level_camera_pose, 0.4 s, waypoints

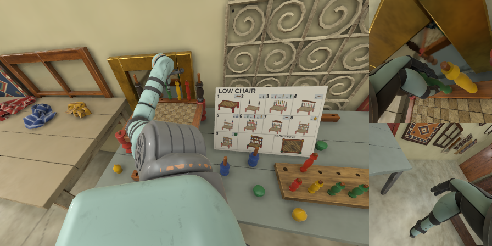R 498 306 -222, -1 100 0, 99 1 15, 81, tips 13 -10 103, 18 89 104, 3 90 105. L -148 424 718, 0 100 4, 35 3 -94, 12, tips 12 -27 104, 20 -51 105, 5 -53 105. Base. Head 81 43. Camera 640, -10 69 71, 99 14 0
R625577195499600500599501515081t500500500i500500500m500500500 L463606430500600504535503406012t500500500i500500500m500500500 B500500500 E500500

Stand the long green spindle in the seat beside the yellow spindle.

L463608430500600504535503406000t502486495i498508497m500507497
